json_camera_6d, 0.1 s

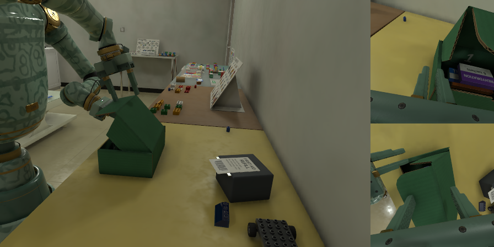R -194 -94 822, 30 91 28, 95 -25 -20, 66. L -215 -17 933, 90 43 9, -6 33 -94, 13. Base. Camera 1176, 5 -94 -33
{"right": {"position": [-0.194, -0.094, 0.822], "rotation": [0.115, -0.321, 0.940, 0.948, -0.248, -0.200], "gripper": 0.066}, "left": {"position": [-0.215, -0.017, 0.933], "rotation": [0.433, -0.840, -0.329, -0.065, 0.335, -0.940], "gripper": 0.013}, "base": [0.000, 0.000, 0.000]}

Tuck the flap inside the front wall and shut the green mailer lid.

{"right": {"position": [-0.207, -0.073, 0.826], "rotation": [0.089, -0.324, 0.942, 0.940, -0.284, -0.187], "gripper": 0.066}, "left": {"position": [-0.215, -0.008, 0.935], "rotation": [0.458, -0.823, -0.335, -0.072, 0.342, -0.937], "gripper": 0.014}, "base": [0.000, 0.000, 0.000]}
